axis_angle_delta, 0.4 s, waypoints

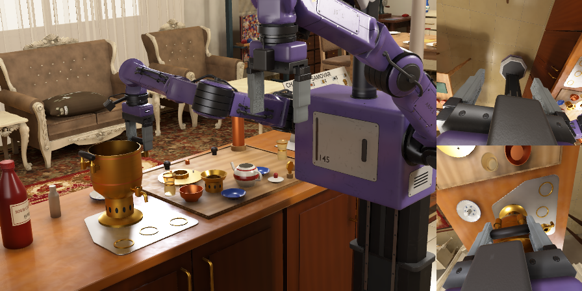R 343 -579 1146, 0 0 -100, 0 100 0, 67. L 560 170 1409, 0 0 -100, 0 -100 0, 94. Base. Camera 1373 908 1684, -64 -71 -29, -73 68 -3

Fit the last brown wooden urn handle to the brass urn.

right position: 0.0 0.0 0.0; rotation: 1.00 0.08 0.06 0.1; gripper: 8.0
left position: 0.0 0.0 0.0; rotation: -0.42 -0.90 0.14 0.1
base: 0.0 0.0 0.0
